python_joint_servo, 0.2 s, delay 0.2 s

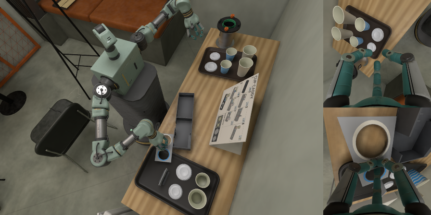R joints 65 62 -71 131 -156 106 -137, 451 -294 44, 38 -4 -93, 91 -18 38, 1, tips 0 -8 146, 6 2 146, -10 6 147. L joints 92 80 -49 124 -135 137 -129, 382 415 292, 41 0 -91, -45 -87 -20, 27, tips 0 22 147, 19 -11 146, -19 -11 146. Torso joints 296. Base. Camera 706 -468 1130, -32 33 -89, 88 45 -15
right.servo_j([1.129, 1.090, -1.237, 2.288, -2.722, 1.855, -2.394])
right.gripper.move(0.001)
right.move_thumb(0.000, -0.008, 0.146)
right.move_index(0.006, 0.002, 0.146)
right.move_middle(-0.010, 0.006, 0.147)
left.servo_j([1.599, 1.402, -0.857, 2.158, -2.353, 2.400, -2.248])
left.gripper.move(0.027)
left.move_thumb(0.000, 0.022, 0.147)
left.move_index(0.019, -0.011, 0.146)
left.move_middle(-0.019, -0.011, 0.146)
torso.move(0.296)
base.move(0.000, 0.000, 0.000)

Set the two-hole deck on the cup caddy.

right.servo_j([1.232, 1.109, -1.213, 2.328, -2.653, 1.945, -2.430])
right.gripper.move(0.000)
right.move_thumb(0.000, 0.003, 0.140)
right.move_index(-0.010, -0.005, 0.135)
right.move_middle(0.009, -0.004, 0.135)
left.gripper.move(0.028)
